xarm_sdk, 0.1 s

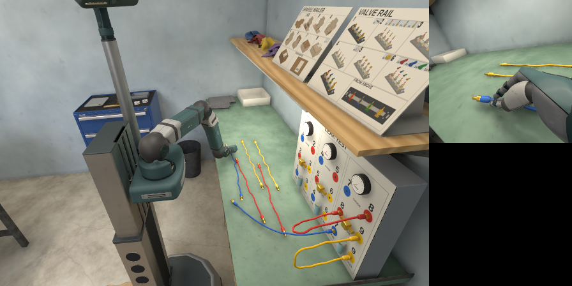R 413 589 26, -12 80 -58, 99 15 0, 0, tips 19 37 126, 19 54 127, 7 44 63. Base. Camera 264 -769 909, 3 86 -52, 100 -7 -6
arm.set_servo_cartesian([413.3, 589.1, 25.9, -179.9, -54.2, 98.7])
arm.set_gripper_position(0)
arm.move_thumb(18.6, 36.8, 125.7)
arm.move_index(19.3, 54.1, 126.6)
arm.move_middle(6.8, 44.2, 62.8)
base.move(0.0, 0.0, 0.0)

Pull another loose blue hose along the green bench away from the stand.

arm.set_servo_cartesian([412.5, 602.9, 15.5, -179.9, -54.2, 99.5])
arm.move_thumb(17.5, 62.3, 115.7)
arm.move_index(21.2, 28.6, 115.6)
arm.move_middle(6.8, 44.1, 62.8)
